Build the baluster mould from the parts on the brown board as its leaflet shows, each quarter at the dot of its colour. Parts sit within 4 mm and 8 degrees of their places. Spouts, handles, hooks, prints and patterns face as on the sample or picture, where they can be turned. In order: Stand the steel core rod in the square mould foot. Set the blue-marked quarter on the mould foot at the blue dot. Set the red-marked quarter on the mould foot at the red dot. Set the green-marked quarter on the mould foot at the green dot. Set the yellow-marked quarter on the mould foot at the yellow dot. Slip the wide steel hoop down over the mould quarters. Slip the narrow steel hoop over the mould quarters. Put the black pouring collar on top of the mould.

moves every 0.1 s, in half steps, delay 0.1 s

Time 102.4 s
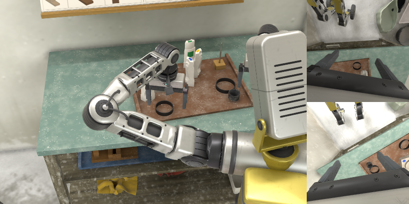C544 R592734512500600500401500517110e656690480 L512735492499600500401499517110e466687437

hold
R500496500 L500496500
R500486500e500486500 L500486500e500486500
R500474500e500472500 L500474500e500472500
R500462500e500462500 L500464500e500462500
R500454500e498458500 L500454500e502458500
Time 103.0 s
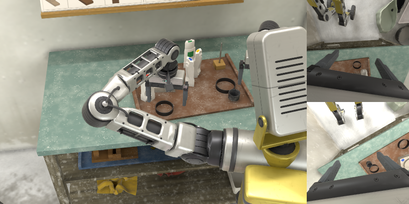C544 R592728512500600500401500517110e656684480 L512730492499600500401499517110e466682437

R500450500e498456500 L500450500e502456499
R500456500e500458500 L500456500e500458500
R500456500e500458500 L500456500e500458500
R500462500e500460500 L500460500e500460500
R500462500e500460500 L500462500e500460500
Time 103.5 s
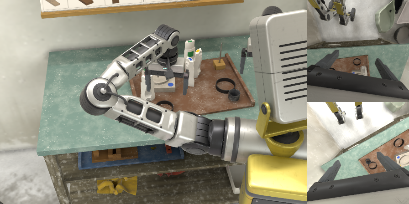C544 R592716512500600500401500517110e656675480 L512718492499600500401499517110e466672437

R500460500e500460500 L500462500e500460500
R500460500e500460500 L500460500e500460500
R500462500e500462500 L500460500e500460500
R500460500e500460500 L500460500e500460500
R500462500e500460500 L500462500e500460500
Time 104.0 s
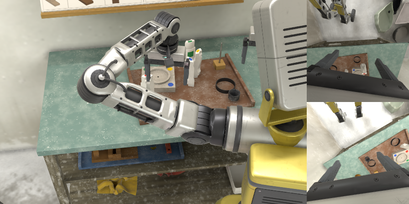C544 R592706512500600500401500517110e656664480 L512707492499600500401499517110e466661436

R500462500e500460500 L500462500e500462500
R500462500e500462500 L500462500e500462500
R500468500e501464502 L500468500e498464501
R500480500e503472503 L500480500e498472501
hold
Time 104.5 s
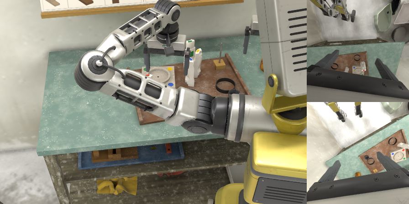C544 R592696511500600500401500517110e656653480 L512697492499600500401499517110e466651437

hold
hold
hold
L500498500
hold
B501500505
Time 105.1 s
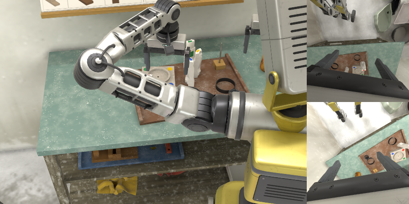C544 R592696511500600500401500517110e656652480 L512697492499600500401499517110e466649437

B504500512
B506500521
B508500529
B511500537
R498498500 L499500498 B513501544
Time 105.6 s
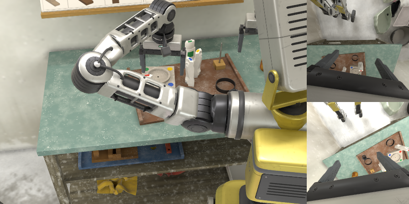C544 R586696514500600500401500511110e652652487 L507697490499600500401499511110e465649432

R498500501 B515501550
B516501557
B518501563
B520501567
B521501571
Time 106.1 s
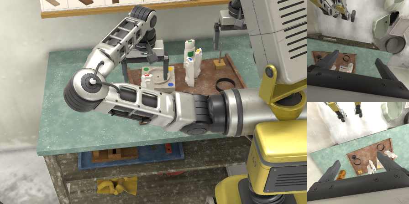C544 R566695521500600500400500491110e636652507 L494697481499600500400499491110e464649415

B522502576
B522502579
L499500498 B523502580
B523501581
B524501581
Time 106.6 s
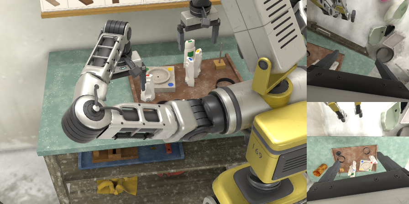C544 R535696523500600500407500462110e606652530 L477697463499600500407499462110e468649392

B524502581
B523502580
L498500500 B522502577
B521502574
B520501571
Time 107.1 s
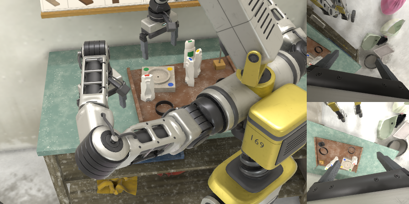C544 R501696514500600500425500434110e562652544 L466697439499600500425499434110e482650367

B519501566
B518501560
B516501554
B514500548
B512500542
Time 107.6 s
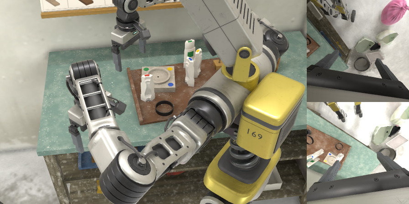C544 R481696502500600500441500419110e538652546 L463697422499600500441499419110e493649356

L501498502 B510500534
L500500502 B507501526
B505501518
R501500502 L500500500 B503500510
R501500502
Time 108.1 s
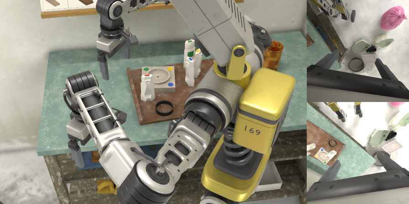C544 R472696494500600500451500413110e523652544 L463697412499600500451499413110e500649350

hold
hold
hold
hold
hold
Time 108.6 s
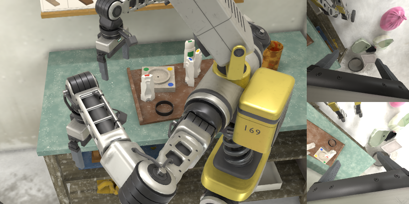C544 R471696494500600500452500412110e522652544 L463697412499600499452499412110e501649350

R505490505
R513482515
R529496536
R543520553
R557536571
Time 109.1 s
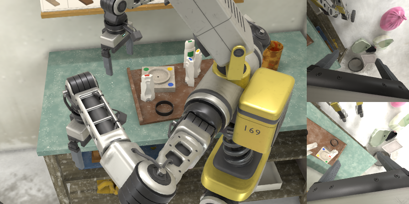C544 R476695499500600500452500412110e525651548 L463697412499600500452499412110e501649350

R565542581500500500496e567522582
R570544585e579524581
R570542585502500500500
R570542587
R570544587502498500495
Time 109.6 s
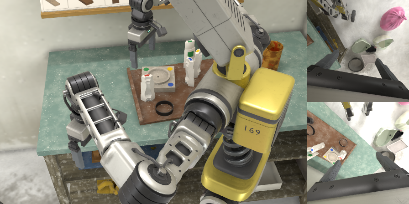C544 R494706522499600500452500412106e544658569 L463697412499600500452499412110e501649350

R570546587
R570544585501500502496
R570544585501500502500e614540529
R570544585501500502495e618534516
R570544587501500502500
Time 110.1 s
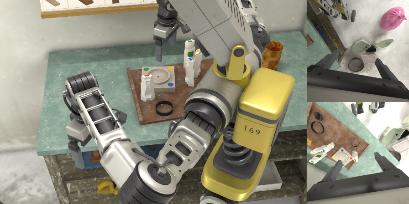C544 R514719545497600501453499412092e573670582 L463697412499600500452499412110e501649350

R570542587503498503494
R570544585503498503500
R571544583503500503490
R571544583503500505500
R573544583504498507489
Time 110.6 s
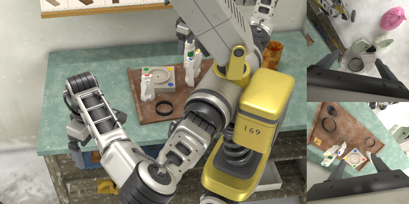C544 R533731568493600503454499411076e605681579 L463697412499600500452499412110e501649350

R575544582504498507500
R574544579504498507489
R573544581504496507500e563518449
R573544581504496507489e557516452
R574544579506498508500e543510459
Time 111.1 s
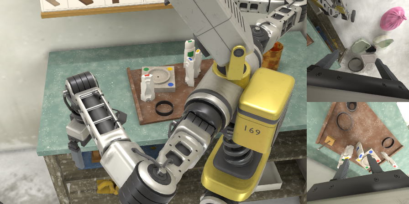C544 R554743591485599506456499410043e629686565 L463697412499600499452499412110e501649350

R574544579506498508489e533510465
R574542579504498507500e523508475
R570542578504498507495e514508483
R554538575505498505500
R533530568503498505500
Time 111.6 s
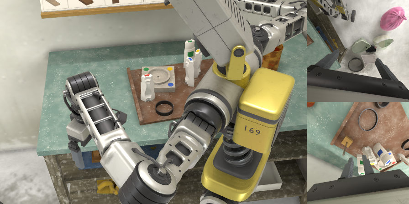C544 R575756614478597510458500409027e636689557 L464697412499600500452499412110e501649350

R513520550
R502510533502500500500
R498506516
R499504506
hold
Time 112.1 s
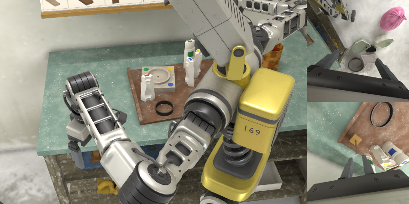C544 R577759622476597511458500409027e633689561 L463697412499600499452499412110e501649350

hold
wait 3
R500514500
R501528502
R501532502
R500532500
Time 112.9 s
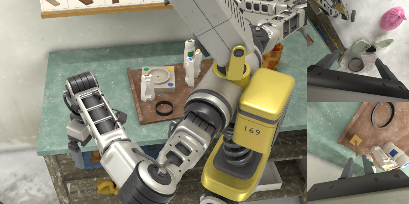C544 R577762622477597511458500409027e632689562 L463697412499600499452499412110e501649350

R500530500
R500526500
R500516500
R500506500500500500480
hold
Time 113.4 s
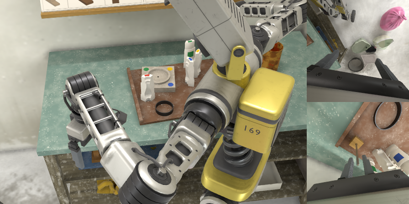C544 R577770622477597511458500409027e630689564 L463697412499600499452499412110e501649350

hold
hold
R500496500
R500482500500500500497
R500466500e511508488
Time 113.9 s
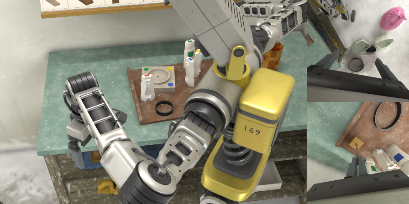C544 R577769623477597511458500409006e630689564 L463697412499600499452499412110e501649350

R500454500
R497452497500496500507
R488468481500486498500
R476484463499476496500
R457490440499458494500
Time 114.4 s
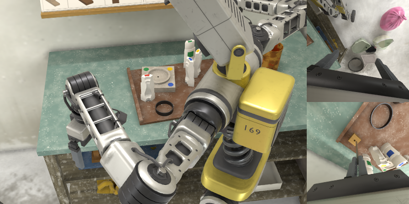C544 R575759620477597509465501406006e633689561 L463697412499600499452499412110e501649350

R441492420499444494500
R434492408499438496500e489500510
R431492401497438497500e487500513
R429490401498450500500e481494518
R430490405498464500500e476496521
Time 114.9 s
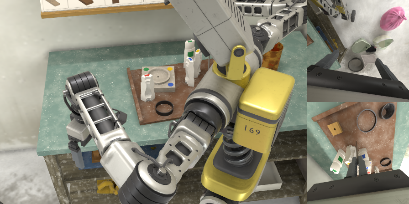C544 R558757596480598497517500401006e631688563 L463697412499600499452499412110e501649350

R433492420498480500500
R430494442498488501500
R418496474498482501500
R403498503498472501500
R393500528498462501500
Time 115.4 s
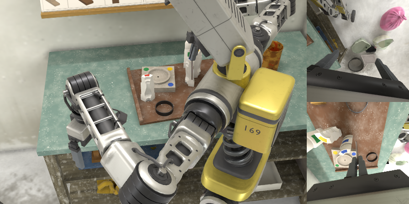C544 R537755581481598491538499407006e620686572 L464697412499600499452499412110e501649350

R393500544499456504500
R398500550499454506500e382482529
R404502547499458504500
R423504539499466504500
R444512526499476504500
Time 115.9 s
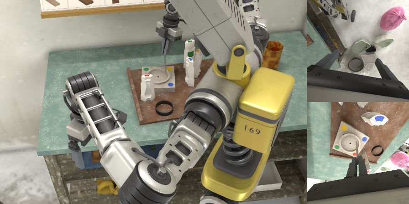C544 R509755593484597482571499429006e587681583 L463697412499600499452499412110e501649350

R469520517501486504500
R488524507
R498518501500498500500
R500510500
hold
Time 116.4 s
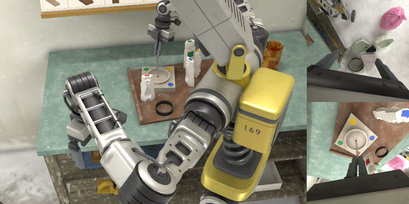C544 R503760596484597480577500437006e577684583 L463697412499600499452499412110e501649350

hold
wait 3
R501502502
R503504505
R501506502
R500508502
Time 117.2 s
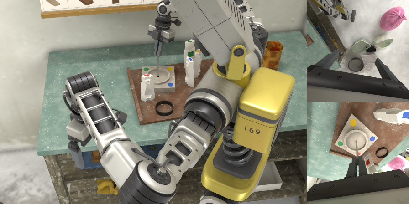C544 R504761596484597480577500436006e576684583 L463697412499600499452499412110e501649350

R500510500
R500512500
R500514500
R500518500
R500520500
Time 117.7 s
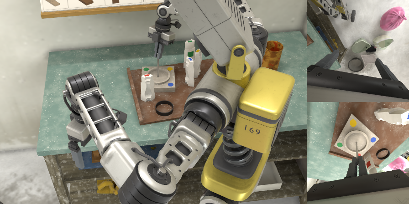C544 R504764597484597480577500436006e576685583 L463697412499600499452499412110e501649350

R500520500
R500514500
R500508500
R500504500
hold
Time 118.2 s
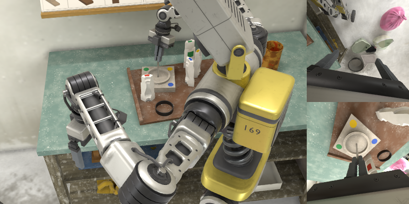C544 R504768597484597480577500436006e574687583 L463697412499600499452499412110e501649350

hold
R500502500500500500510
R500502500500500500506
hold
hold
R500490500
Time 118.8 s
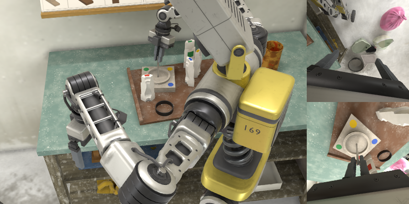C544 R504769597484597480577500436012e574687583 L463697412499600499452499412110e501649350

R500472500
R500460500e512476501
R500456500
R502454499500498500500
R509456496502494500500
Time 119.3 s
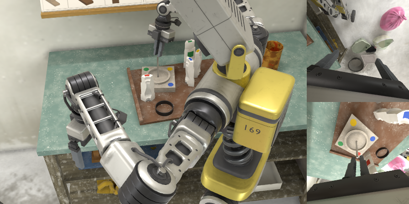C544 R504760596484597480577500437012e576683583 L463697412499600499452499412110e501649350

R521462491506484501504
R537472482510470502500
R554484482514452501508
R567494485518434500500
R574500491521424499505
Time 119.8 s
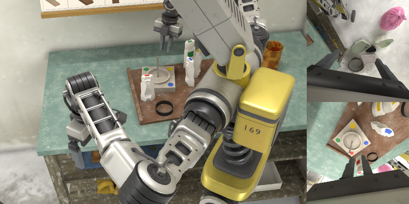C544 R514752593488598485592506462022e586681583 L463697412499600499452499412110e501649350

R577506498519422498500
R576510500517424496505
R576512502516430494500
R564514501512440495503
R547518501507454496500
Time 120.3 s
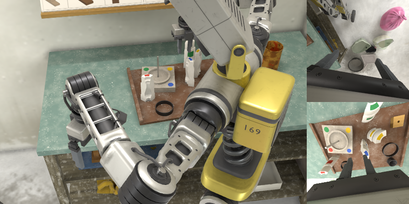C544 R536755592498600498593503536035e606683579 L463697412499600499452499412110e501649350

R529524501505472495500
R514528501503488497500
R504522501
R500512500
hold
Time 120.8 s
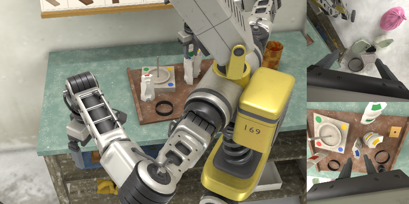C544 R540760592500600500587500549035e607684578 L463697412499600499452499412110e501649350

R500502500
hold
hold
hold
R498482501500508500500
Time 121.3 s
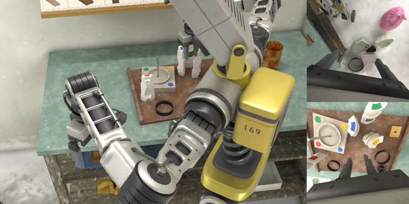C544 R540760592500600500588500548035e607684578 L463697412499600499452499412110e501649350

R497468505500522500500
R496472509500546500500
R494486515500568500500
R491492519500580500500
R491494519498584500500
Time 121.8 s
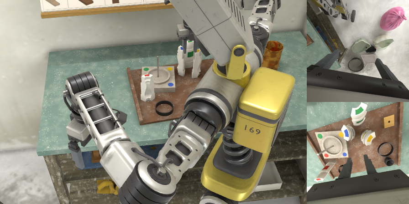C544 R538755595500600500600500510035e607683578 L463697412499600499452499412110e501649350

R492496517500584500500
R492498517500584500500
R491496519500584500500e486492505 Le502500500
R491498519500584500500
R491496519502584500500
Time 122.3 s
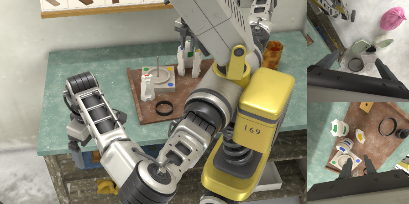C544 R536754601499600500571500429035e603682580 L463697412499600499452499412110e501649350

R494500515500584500500
R494500515500584500500
R492500517500584500500
R492500517500584500500
R492500515500584500500
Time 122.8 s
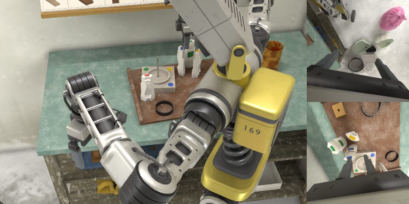C544 R534754605500600500499500400035e600682581 L463697412499600499452499412110e501649350

R494500515500584500500
R494502515500584500500e487492503 Le500500500
R492502515500584500500
R492500517500584500500
R494502517500584500500
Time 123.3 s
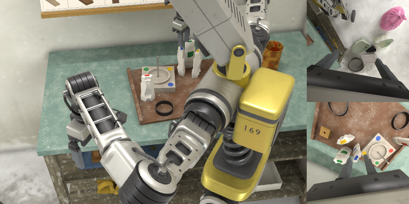C544 R532754609500600500433500426035e597681582 L463697412499600499452499412110e501649350

R492504515500582500500
R493510513500574500500
R493516511502562500500
R496524507500538500500
R499526504500516500500
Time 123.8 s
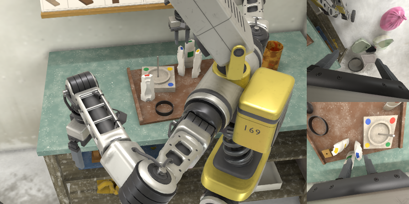C544 R531757612500600500401501484035e593682582 L463697412499600499452499412110e501649350

R502518500
R500508500
hold
hold
hold
R502514499e500498502
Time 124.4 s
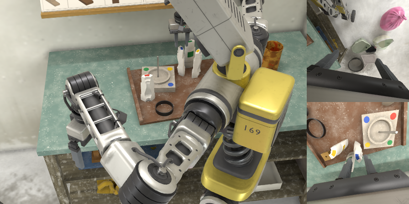C544 R530760613500600500401501487035e592683583 L463697412499600499452499412110e501649350

R502526499500500502500e496500501
R500530500e493502502
R500526500
R500516500
R500506500500500500478
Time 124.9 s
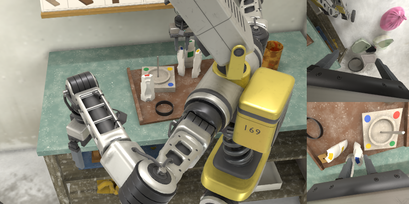C544 R531766612500600500401500487035e591683583 L463697412499600499452499412110e501649350

hold
hold
hold
R500496500
R500482500
R499466498500504500490
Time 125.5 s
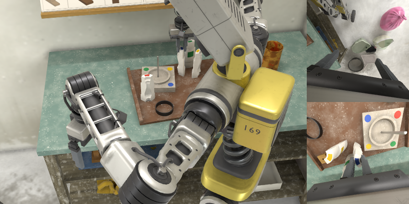C544 R531767612500600500401500487019e590684583 L463697412499600499452499412110e501649350

R495458488500514500500
R489456477500528500500
R475454459500548500500
R460452443500564500500
R448460434500570500500
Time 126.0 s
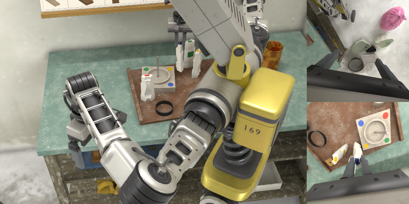C544 R528756607500600500400500509019e593681582 L463697412499600499452499412110e501649350

R442468435500568500500e462482503
R445478446498558500500
R454486462500548500500
R467508476500536500500
R479524487500522502500
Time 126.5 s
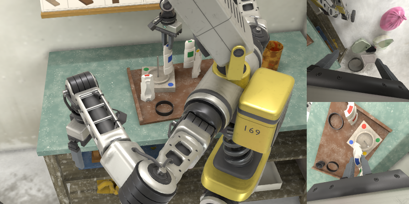C544 R513748592500600501421500562019e583678583 L463697412499600499452499412110e501649350

R489532493500510502500
R497530497500504500500
R500520500
hold
R500502500
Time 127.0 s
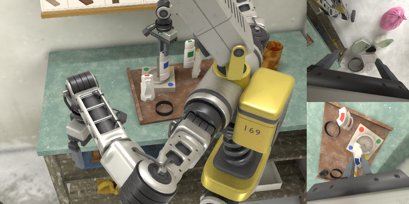C544 R510755590500600500429500570019e579680584 L463697412499600499452499412110e501649350

hold
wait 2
R497500505
R492500508498502500500
R490502508
R492502506
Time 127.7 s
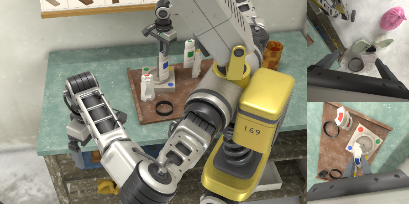C544 R510755591500600500429500570019e578680583 L463697412499600499452499412110e501649350

R495500505
R497500503
R500504502
R500508500
R500510500
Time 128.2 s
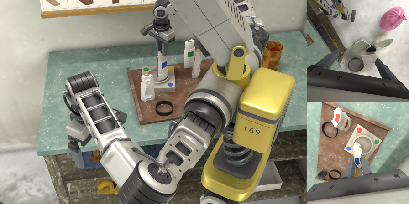C544 R508756592500600499429500571019e577680583 L463697412499600499452499412110e501649350

R500510500
R500510500
R500510500
R500508500
R500506500
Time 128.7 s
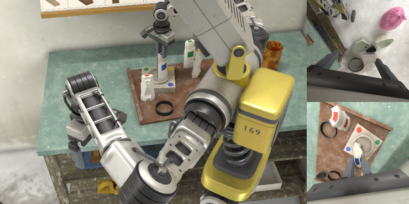C544 R508759592500600500429500571019e576681583 L463697412499600499452499412110e501649350

hold
hold
R500502500500502500515
hold
hold
